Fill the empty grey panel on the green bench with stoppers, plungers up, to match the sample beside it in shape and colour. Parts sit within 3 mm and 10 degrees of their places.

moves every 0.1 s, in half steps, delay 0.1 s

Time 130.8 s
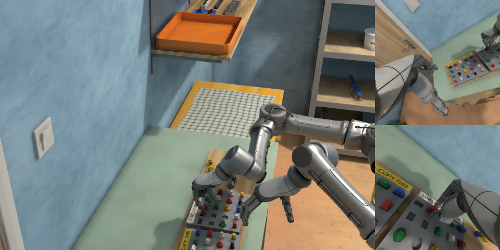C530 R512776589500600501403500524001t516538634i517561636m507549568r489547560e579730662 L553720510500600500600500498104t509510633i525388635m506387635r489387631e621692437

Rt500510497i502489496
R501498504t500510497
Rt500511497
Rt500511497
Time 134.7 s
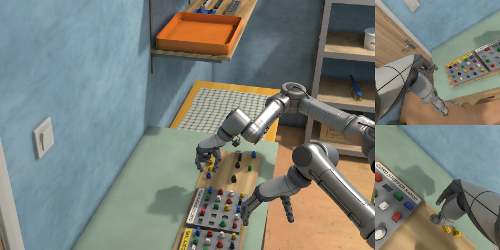C530 R518770642503600499400503505016t515528634i516574635m506547580r489544571e611725704 L553720510500600500600500498104t509510633i525388635m506387635r489387631e621692437

R519518633501484504500
R517520608502488502500
R511516569500494502500e537494520
R505510531
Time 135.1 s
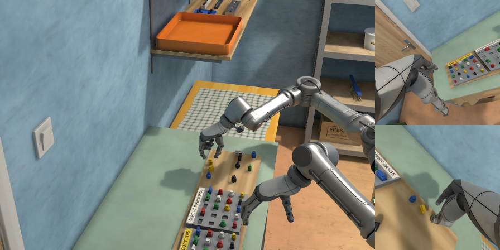C530 R521774667500600500400501494016t515528634i516574635m506547580r489544571e625724713 L553720511500600500600500498104t509510633i525388635m506387635r489387631e621692437

R503504509
R502500500502500500500
hold
Ri500501500
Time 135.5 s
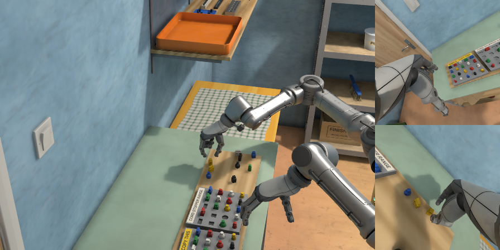C530 R521775670500600501400500494016t515528634i516574635m506547580r489544571e626723713 L553720510500600500600500498104t509510633i525388635m506387635r489387631e621692437

R503514496500498500500t501504500i500497500
R501534494500494500500t501505500i500496500
R499534494t501505500
Rt501504500i500496500
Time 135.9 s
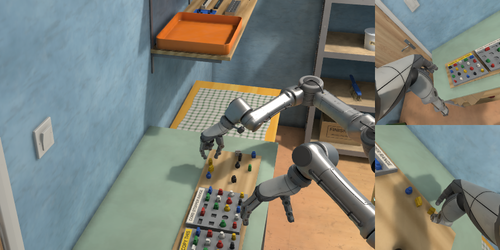C530 R521780669500600501400500491012t515531634i516572635m506547580r489544571e625726713 L553720510500600500600500498104t509510633i525388635m506387635r489387631e621692437

R502502498t501504500i500496500
Rt501504500i500496500
Rt500504500i500496500
Rt500504500i500496500
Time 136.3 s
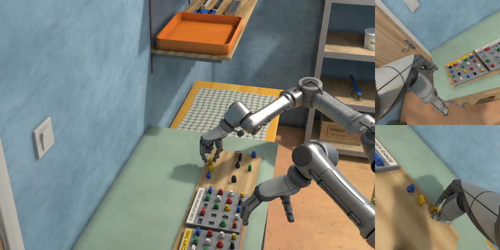C530 R521781669500600501400500491005t516536634i517568635m506547580r489544571e625726713 L553720510500600500600500498104t509510633i525388635m506387635r489387631e621692437

R500492500t500501500i500495500
R500484500t500503499i500497499
R502464498t501507497i501493497m500500497r500500498
R502444498t501512496i502490496r500500497
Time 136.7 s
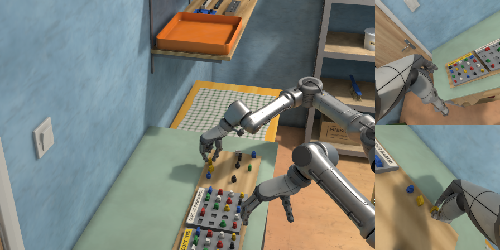C530 R521779669500600501400500491003t516537634i517566636m506547580r489544571e625725713 L553720510500600500600500498104t509510633i525388635m506387635r489387631e621692437

R502444488t501512496m500500496r500500497
R503456472500502500500t501511497m500500497r500500497
R502476438500506500500t501511497m500500497r500500497
R501490405500510500500t501511497m500500497r500500497e450504472
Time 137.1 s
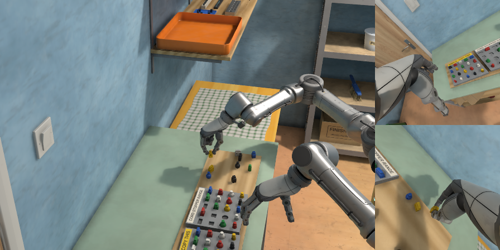C530 R521769665500600500400500493002t516538634i517565635m506547576r489544567e623722711 L553720510500600500600500498104t509510633i525388635m506387635r489387631e621692437

R501498385500514500500t501511497m500500497r500501497
R502498379500514500500t501510497m500500497r500501497
R502500379500514500500t501510497m500500497r500501497
R502500379500514500500
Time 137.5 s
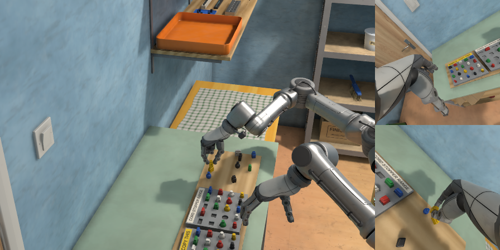C530 R521769641500600500400500502002t516538634i517565635m507547572r489545563e609725702 L553720510500600500600500498104t509510633i525388635m506387635r489387631e621692437

R502500379500512500500t501511496m500500497r500501498e421508426
R501500381500512500500t501511496m500500497e426504423
R501500381500514500500t501510497m500501497r500501499e427506415
R503502381500514500500e430508407
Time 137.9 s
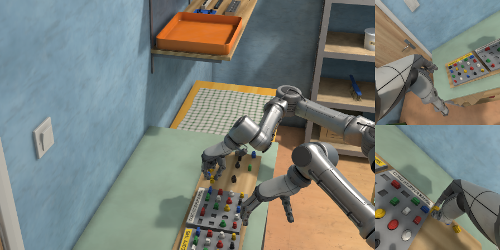C530 R521769616500600500401500512002t517538634i517565635m507548569r489546561e593726686 L553720510500600500600500498104t509510633i525388635m506387635r489387631e621691437

R501506381500512500500e435510402
R501506383500512500500e440506395
R501504405500510500500
R504504438500508502500
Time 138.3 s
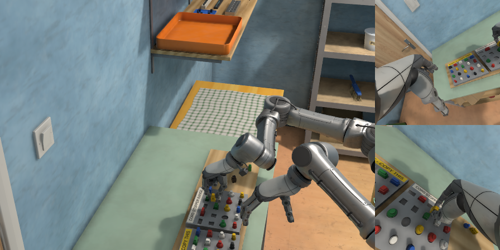C530 R521771591501600500402501521003t516538634i517565635m507548568r489546561e581727666 L553720510500600500600500498104t509510633i525388635m506387635r489387631e621692437

R503516470500504502500
R504532490
R502530500
hold
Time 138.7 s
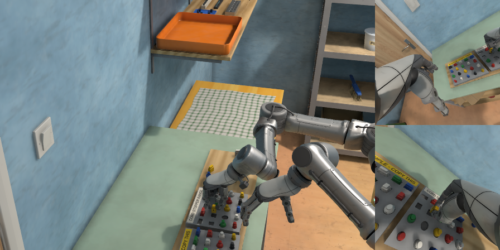C530 R521775585500600501403500524003t516538634i517565635m507548568r489546561e580730662 L553720510500600500600500498104t509510633i525388635m506387635r489387631e621692437

R502500502
hold
hold
R502500502498506498500
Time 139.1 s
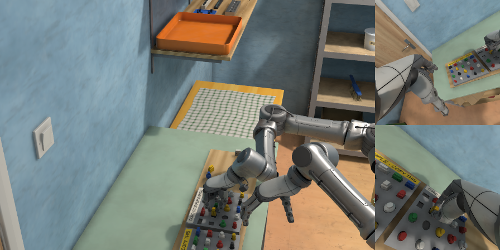C530 R521776585500600500403500524003t516538634i517565635m507548568r489546561e580731662 L553720510500600500600500498104t509510633i525388635m506387635r489387631e621692437

R502504502497514493500
R502508500497512493500
R502508500
R504510503
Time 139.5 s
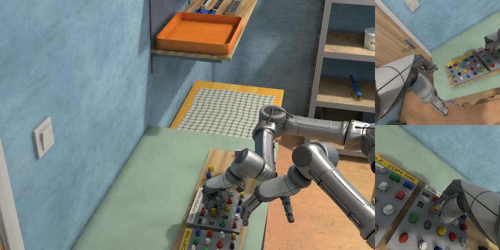C530 R521778585503600499405504530003t516538634i517565635m507548568r489546561e579732661 L553720510500600500600500498104t509510633i525388635m506387635r489387631e621692437

R504510503
R504510503
hold
hold
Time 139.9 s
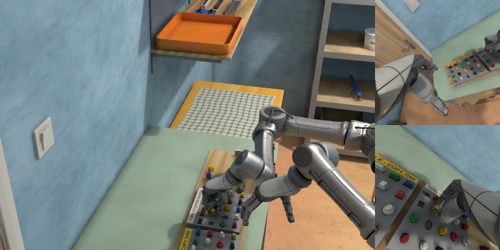C530 R521779585503600499405504530002t517539634i517566635m507548568r489546561e579733661 L553720510500600500600500498104t509510633i525388635m506387635r489387631e621692437

hold
R502500500t501507498i501492498
R502502500t500503499i500497499
Rt500499500i500501500
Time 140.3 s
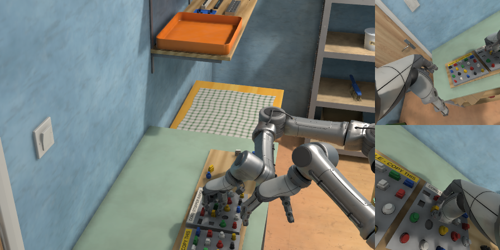C530 R521779585503600499405504530002t517539634i517566635m507548568r489546561e579733661 L553720510500600500600500498104t509510633i525388635m506387635r489387631e621692437

hold
Ri500501500
Rt500499500i500501500
R504496501t500498500i500503500
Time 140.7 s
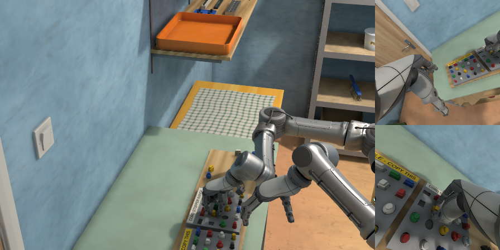C530 R521780585503600499405504530005t516537634i517567635m507548568r489546561e579733661 L553720510500600500600500498104t509510633i525388635m506387635r489387631e621692437

R504490501t499496500i500506500
R504470501
R505452505t499495500i499502500m500499505r500499504
R509452520500498500500m500499506r500499506e507472517
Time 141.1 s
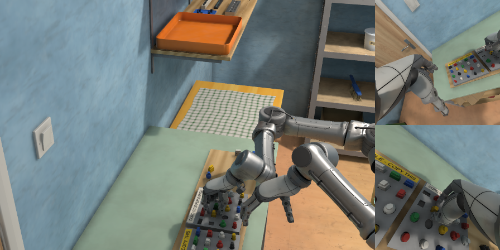C530 R522776585503600499405504530011t516533634i517573635m507548568r489546561e579730661 L552720510500600500600500498104t509510633i525388635m506387635r489387631e621692437

R516464541500496500500m500500506r500499506e516474537
R526480573500490500500m500500502r500499506
R536492601500486500500t500499500m500498505r500499505
R540498614500486500500
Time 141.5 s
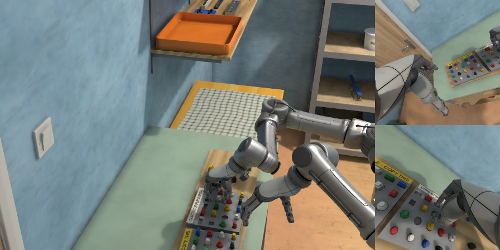C530 R526770596503600499403503526014t515530634i516573635m507547574r489544569e586727676 L553720510500600500600500498104t509510633i525388635m506387635r489387631e621692437

R540500614500486500500m500499504
R540498614500484502500e586492605
R540498614502484500500m500501502e593488600
R540498614502486500500e599488591
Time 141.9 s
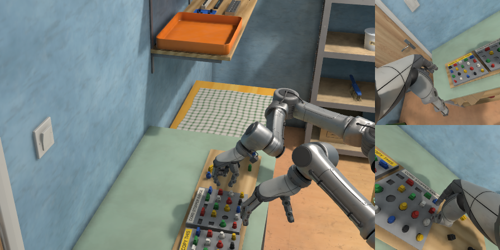C530 R533770619501600499401501515013t515530634i516573635m507545578r489544571e604726698 L553720510500600500600500498104t509510633i525388635m506387635r489387631e621692437

R540502612500486500500e604482580
R540506614500484500500m500501501
R540506612500484500500
R540512612500486500500
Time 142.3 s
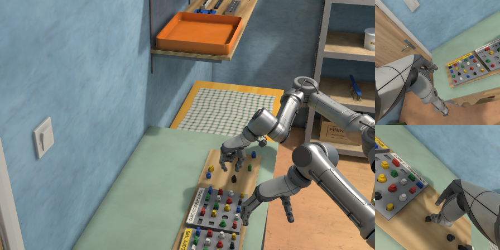C530 R541771640501600500400501505013t515530634i516573635m507546579r489544571e621723710 L553720510500600500600500498104t509510633i525388635m506387635r489387631e621692437

R539520608500486502500
R529518580500490502500
R519514548502494500500
R507508521
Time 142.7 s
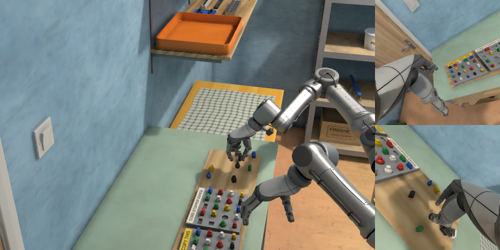C530 R548774663500600500400500495014t515530634i516573635m507547580r489544571e645717720 L553720511500600500600500498104t509510633i525388635m506387635r489387631e621692437

hold
R502498500500500500500
hold
hold
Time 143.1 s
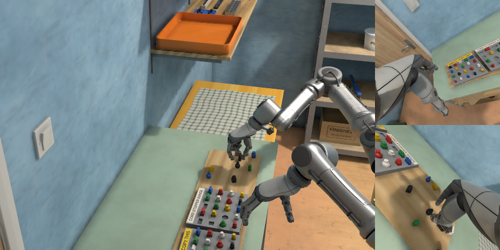C530 R549775664500600501400500494014t515530634i516573635m507547580r489544571e646717720 L553720510500600500600500498104t509510633i525388635m506387635r489387631e621692437

hold
hold
R501498496
R501498494
hold
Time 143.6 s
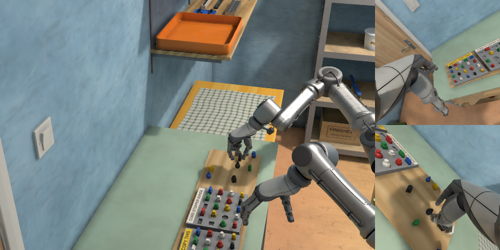C530 R549775664500600501400500494014t515530634i516573635m507547580r489544571e645717720 L553720510500600500600500498104t509510633i525388635m506387635r489387631e621692437

hold
hold
R503516496t500502500i500498500
R501532494t501504500i500497500
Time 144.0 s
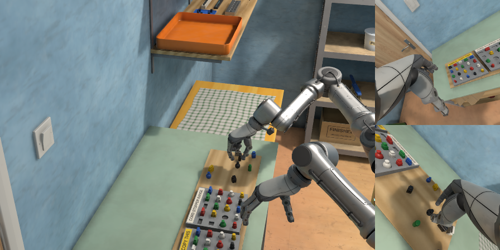C530 R549776663500600501400500494013t515530634i516572635m507547580r489544571e645718720 L553720510500600500600500498104t509510633i525388635m506387635r489387631e621692437

R501528494
Rt501503500i500497500
Rt500503500i500497500
Ri500497500
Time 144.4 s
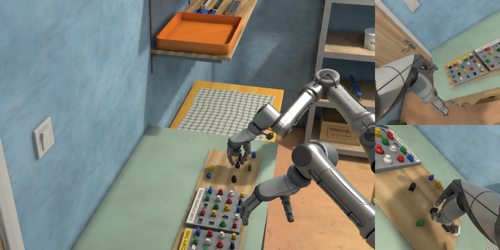C530 R548780663500600501400500494007t516534634i517569635m507547580r489544571e644720720 L553720510500600500600500498104t509510633i525388635m506387635r489387631e621692437

Rt500503500i500496500
Rt500503500i500496500
Ri500496500
Rt500503500i500496500
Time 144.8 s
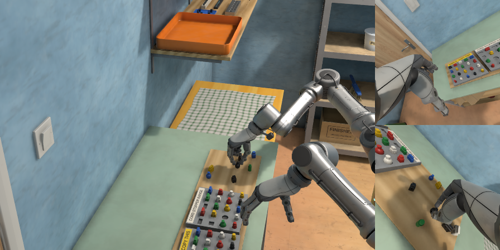C530 R548780663500600501400500494002t516538634i517564635m507547580r489544571e644720720 L553720510500600500600500498104t509510633i525388635m506387635r489387631e621692437

R502490500t500503500i500496500
R502480500t500501500i500499500
R502458498t500503499i501496499
R501442496t500507497i501493497m500500497r500500497
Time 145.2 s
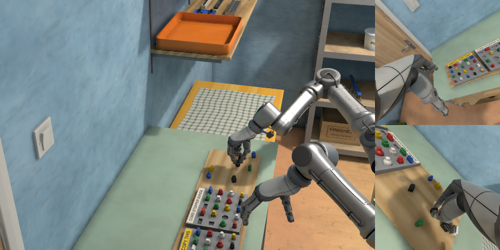C530 R548776663500600501400500494000t516538634i517563636m507547580r489544571e645718720 L553720510500600500600500498104t509510633i525388635m506387635r489387631e621692437

R499446484t500507497
R494462465500498500500t500508498i501492498m500500496r500500497e471494491
R485480431500496500500t500508498m500500497r500500497e438510482
R478492401500496500500t500508498i501492498m500500497r500500497e410524471
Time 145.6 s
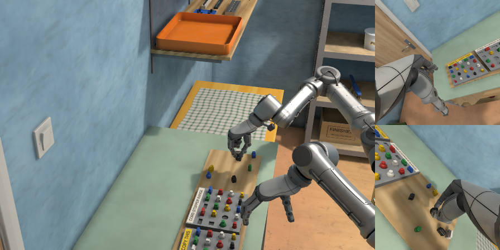C530 R547768655500600500400500493000t517539634i517562635m507547576r489544567e639717718 L553720510500600500600500498104t509510633i525388635m506387635r489387631e621692437

R476500385500496500500t500508498m500500497r500500497e395532460
R477500383500494500500t501509497i502491496m500500497r500501497e394530452
R476498385500494500500t501511497i502490496m500500497r500501497e396530444
R476498385500494502500t501511497m500500497r500501497e399522435
